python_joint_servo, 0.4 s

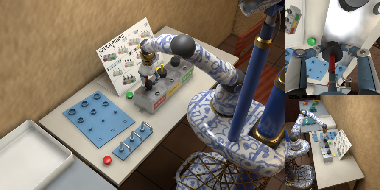R joints -56 44 -57 111 48 52 167, 481 99 936, 0 0 -100, -98 21 0, 49, tips 0 -33 146, 29 15 146, -28 15 146. Torso joints 579. Base. Camera -317 1070 2153, 45 -53 -72, -77 -64 -1
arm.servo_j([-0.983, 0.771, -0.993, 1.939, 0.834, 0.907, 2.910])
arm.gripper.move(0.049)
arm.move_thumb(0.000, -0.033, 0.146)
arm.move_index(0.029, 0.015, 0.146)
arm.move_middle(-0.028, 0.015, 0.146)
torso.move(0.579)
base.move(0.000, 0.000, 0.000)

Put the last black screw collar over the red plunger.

arm.servo_j([-0.968, 0.757, -0.964, 1.938, 0.812, 0.892, 2.807])
arm.gripper.move(0.054)
arm.move_thumb(0.000, -0.036, 0.146)
arm.move_index(0.031, 0.016, 0.146)
arm.move_middle(-0.031, 0.016, 0.146)
